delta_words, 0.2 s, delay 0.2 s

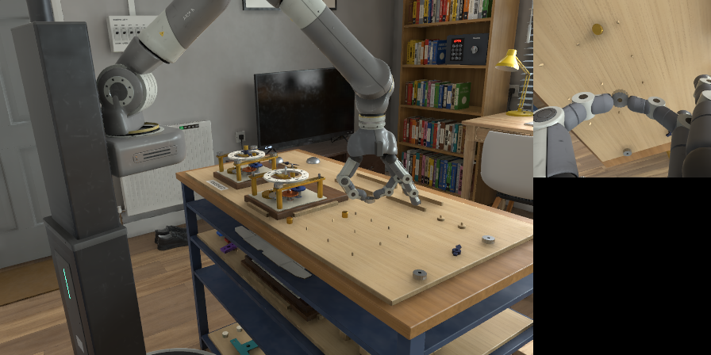R 238 364 964, 1 100 0, 100 -1 5, 17, tips 0 -24 159, 30 105 172, 0 17 160, -30 99 174. Base. Camera 461, -1 30 95, 100 5 0

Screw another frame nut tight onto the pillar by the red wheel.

R left 40 up 14 away 67 ccw 38 tipleft 1 close 15t500509495i500492504m500485492r500496502 B500500500
